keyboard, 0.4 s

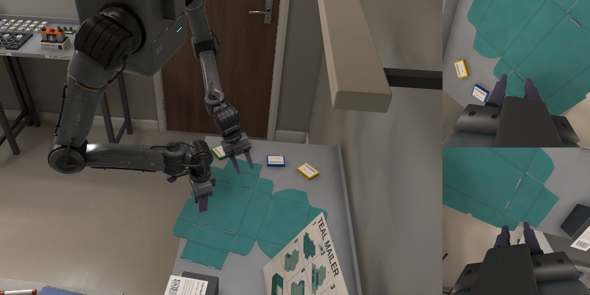R -62 1018 930, 0 100 -1, 35 -1 -94, 31. L 89 1040 1133, 34 92 -18, -93 30 -22, 40. Base. Camera 1169, 0 64 77, 100 0 0

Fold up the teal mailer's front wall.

R> a39 f34 w58 q23 x28 L> a16 f53 s36 k9 e23 j6
